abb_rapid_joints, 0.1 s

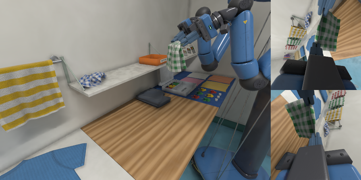R joints -18 23 141 2 -108 -79, 538 -56 1354, 78 29 -55, 58 0 82, 4. L joints -18 24 141 2 -108 -79, 538 58 1355, 78 -29 -55, -58 0 -82, 3. Torso joints 836. Base. Camera 809 652 1408, -5 -91 -41, -99 9 -6
T_ROB_R: MoveAbsJ [-18.4,23.4,141.1,1.7,-107.9,-78.9], vmax, fine, tool0;
T_ROB_R: g_MoveTo 3.5;
T_ROB_L: MoveAbsJ [-18.0,23.5,141.2,2.3,-108.1,-79.1], vmax, fine, tool0;
T_ROB_L: g_MoveTo 3.1;
Set_torso [835.8];
Set_base [0.0,0.0,0.0];

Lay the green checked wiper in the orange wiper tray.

T_ROB_R: MoveAbsJ [-18.1,23.4,140.9,2.1,-107.9,-78.9], vmax, fine, tool0;
T_ROB_R: g_MoveTo 0.0;
T_ROB_L: MoveAbsJ [-18.3,23.6,140.9,2.0,-107.9,-79.1], vmax, fine, tool0;
T_ROB_L: g_MoveTo 0.0;
Set_base [2.1,1.1,-1.8];
